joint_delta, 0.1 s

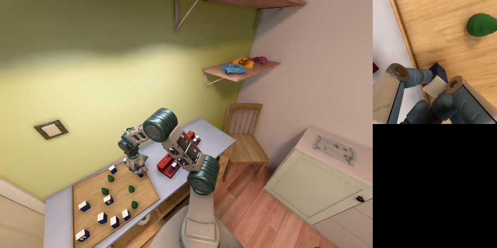R joints 48 -74 34 103 0 43 -1, 528 59 853, 0 0 -100, 88 47 0, 19, tips 0 -18 158, -23 0 98, 0 20 159, -21 0 125. Torso joints 592. Base. Camera 6 108 1577, 61 -50 -62, -64 -77 0

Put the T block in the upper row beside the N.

R503503479502500519494485t500507497i500500500m500489495r500500500 B500500500
